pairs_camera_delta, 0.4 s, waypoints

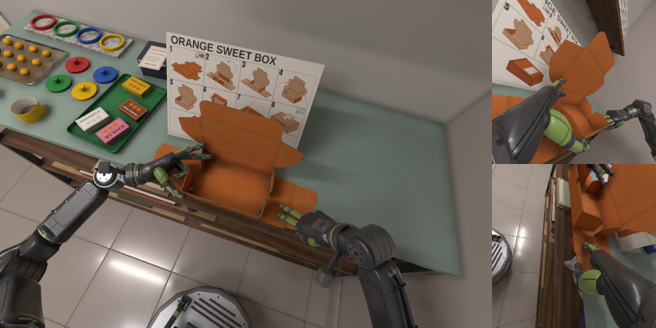R 165 211 632, 7 58 81, -64 -60 48, 61, tips 24 75 101, 28 144 97, 2 159 94, -10 37 59, -21 38 54. L -147 42 625, 87 50 -6, -49 83 -26, 96, tips 16 3 124, 27 -143 97, 0 -129 124, -10 -37 59, -21 -38 54. Base. Camera 1510, 6 -46 -89

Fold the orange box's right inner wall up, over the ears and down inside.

R: position x=+1 y=+11 z=+9 rotation rx=-4.0 ry=+1.8 rz=-2.0 grip=-15 thumb thumb_x=+0 thumb_y=+0 thumb_z=+1 index index_x=-8 index_y=-6 index_z=+6 middle middle_x=+10 middle_y=-12 middle_z=+14 ring ring_x=+0 ring_y=+0 ring_z=+0 little little_x=+0 little_y=+0 little_z=+0 | L: position x=+3 y=+0 z=+16 rotation rx=-2.8 ry=-1.0 rz=+0.6 thumb thumb_x=-1 thumb_y=-1 thumb_z=+0 index index_x=+0 index_y=+0 index_z=+1 middle middle_x=-14 middle_y=+7 middle_z=+2 ring ring_x=+0 ring_y=+0 ring_z=+0 little little_x=+1 little_y=+0 little_z=+0 | base forward=+0 left=+0 turn_left=+0.0
